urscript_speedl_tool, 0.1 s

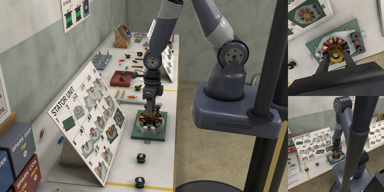R 40 602 1045, 0 100 -1, 26 1 97, 43. Base. Camera 1483, 1 46 89, 100 -2 0

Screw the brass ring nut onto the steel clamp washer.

speedl(in_tool([0.000, 0.002, 0.032, 0.00, 0.00, 0.00]), a=5)
rq_move(168)
set_base([0.000, 0.000, 0.00])
